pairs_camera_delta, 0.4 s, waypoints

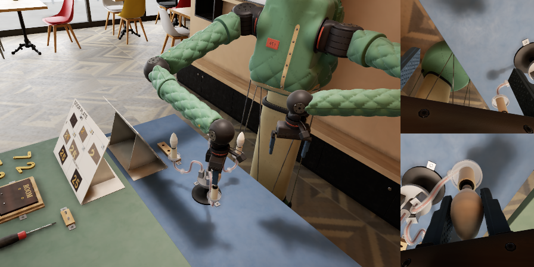R 60 166 1148, -6 82 57, -27 54 -80, 33. L 327 70 1150, -5 83 55, -99 -10 6, 110. Base. Camera 1028, 5 -83 -55

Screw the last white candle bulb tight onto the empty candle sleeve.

R: position x=-1 y=+3 z=+2 grip=-5 | L: position x=+0 y=+0 z=+0 | base forward=+0 left=+0 turn_left=+0.0
